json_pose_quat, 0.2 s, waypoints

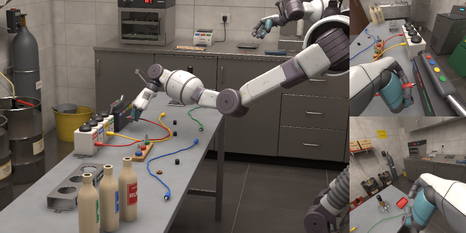R 590 -427 1186, 49 42 -76, 66 -75 1, 14, tips 24 34 133, 26 82 135, 9 54 93. L 968 218 843, 47 -3 -88, 32 -93 20, 3, tips 26 -40 133, 27 -70 135, 9 -56 79. Base. Camera -308 2312 1586, 43 -86 -28, -89 -45 1
{"right": {"position": [0.590, -0.427, 1.186], "rotation": [0.119, -0.877, -0.334, -0.324], "gripper": 0.014, "thumb": [0.024, 0.034, 0.133], "index": [0.026, 0.082, 0.135], "middle": [0.009, 0.054, 0.093]}, "left": {"position": [0.968, 0.218, 0.843], "rotation": [0.060, 0.953, 0.182, 0.234], "gripper": 0.003, "thumb": [0.026, -0.040, 0.133], "index": [0.027, -0.070, 0.135], "middle": [0.009, -0.056, 0.079]}, "base": [0.000, 0.000, 0.000]}

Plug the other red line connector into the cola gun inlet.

{"right": {"index": [0.026, 0.083, 0.135], "middle": [0.009, 0.054, 0.092]}, "left": {"position": [0.970, 0.218, 0.841], "rotation": [0.068, 0.955, 0.165, 0.236], "gripper": 0.000, "thumb": [0.030, -0.062, 0.122], "index": [0.031, -0.052, 0.124]}}
